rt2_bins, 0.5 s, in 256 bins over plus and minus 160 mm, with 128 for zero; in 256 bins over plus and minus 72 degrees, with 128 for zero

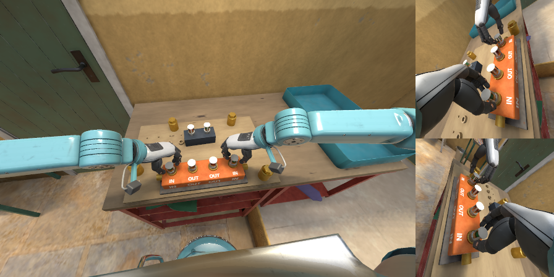R 400 -139 109, 1 -3 -100, 57 82 -2, 36, tips 15 21 124, 23 71 125, 7 72 126. L 398 90 108, 0 0 -100, -63 77 0, 36, tips 15 -21 125, 24 -72 126, 7 -72 126. Base. Head -8 51. Camera 159 -10 536, 62 -8 -78, -13 -99 0

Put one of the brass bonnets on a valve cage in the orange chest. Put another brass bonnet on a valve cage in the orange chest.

0 127 126 140 128 128 129 156 128 128 128 128 128 128 128 128 128 129 132 141 128 128 130 156 128 128 128 128 128 128 128 128 127 128 128 128 128 128
